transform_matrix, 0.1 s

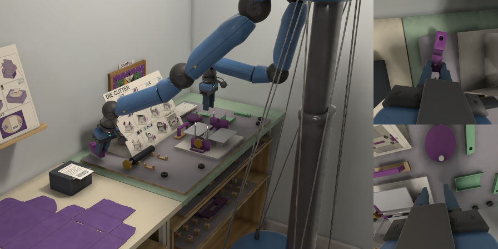R 449 -157 124, 0 0 -100, 0 -100 0, 38. L 654 395 67, 39 -12 -91, -28 -96 0, 21. Base. Camera -625 1845 1001, 47 -79 -39, -86 -52 1
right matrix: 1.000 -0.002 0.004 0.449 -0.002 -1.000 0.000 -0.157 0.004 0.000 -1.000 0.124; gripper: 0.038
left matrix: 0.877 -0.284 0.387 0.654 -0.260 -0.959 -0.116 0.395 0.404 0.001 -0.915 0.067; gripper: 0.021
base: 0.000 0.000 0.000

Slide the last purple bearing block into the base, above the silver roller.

left matrix: 0.878 -0.276 0.391 0.653 -0.253 -0.961 -0.110 0.395 0.407 -0.002 -0.914 0.074; gripper: 0.000
